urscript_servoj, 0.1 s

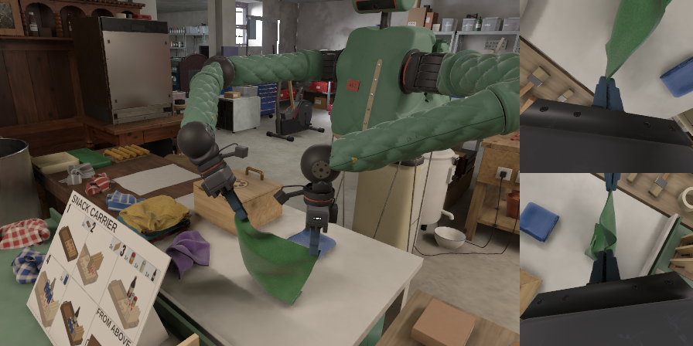R joints 90 8 -105 64 -50 67 83, 873 191 230, -30 46 -84, 66 73 16, 3. L joints 99 53 -118 102 89 -68 0, 776 343 171, 1 1 -100, -74 -67 -2, 3. Torso joints 790. Camera 1326 798 616, -60 -72 -35, -77 63 2
servoj([1.5656, 0.1444, -1.8295, 1.1126, -0.8762, 1.1610, 1.4513]) # right
rq_move(248) # right
servoj([1.7233, 0.9249, -2.0652, 1.7832, 1.5522, -1.1822, 0.0073]) # left
rq_move(248) # left
set_torso([0.790])

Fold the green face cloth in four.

servoj([1.5990, 0.1775, -1.8390, 1.1823, -0.8677, 1.0932, 1.6030]) # right
rq_move(255) # right
servoj([1.7514, 0.9614, -2.0351, 1.7786, 1.5986, -1.2310, -0.1697]) # left
rq_move(245) # left
